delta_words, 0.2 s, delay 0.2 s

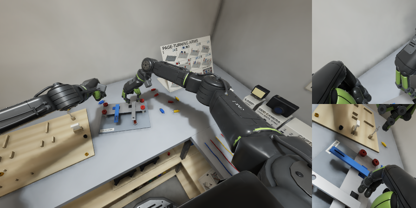R -127 487 501, 0 100 0, -99 0 -11, 31, tips 15 24 125, 24 70 125, 6 70 125, -10 41 66, -21 39 60. L -243 392 438, 16 92 36, 21 33 -92, 0, tips 21 -44 81, 17 -46 124, 6 -43 74, -10 -40 67, -22 -39 60. Base. Head -23 46. Camera 575, 0 72 70, 100 0 0

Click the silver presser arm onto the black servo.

R right 0 close 1t500500499i500499500m500500499l500500500 L right 32 down 52 away 22 tipaway 0t500500500i500499500m500500500r500500500l500500500 B500500500
